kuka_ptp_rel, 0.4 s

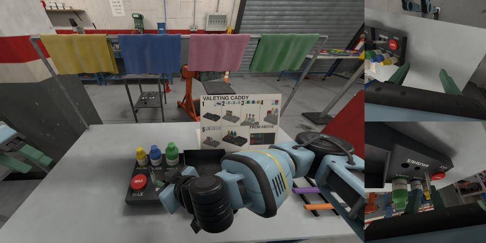R joints 103 24 -95 135 -151 75 -105, 395 45 939, 54 52 -66, -68 73 1, 28. L joints 112 83 -74 107 112 -92 26, 417 411 1022, 1 -36 -93, 0 93 -36, 75. Torso joints 417. Base. Camera 195 -4 1336, 79 -4 -62, -5 -100 0

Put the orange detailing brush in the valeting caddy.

R: PTP_REL {A1 2.22, A2 5.67, A3 3.65, A4 4.17, A5 10.42, A6 7.38, A7 7.75}
R: GRIP(30.7)
L: PTP_REL {A1 0.05, A2 0.02, A3 0.03, A4 0.02, A5 0.02, A6 -0.04, A7 0.02}
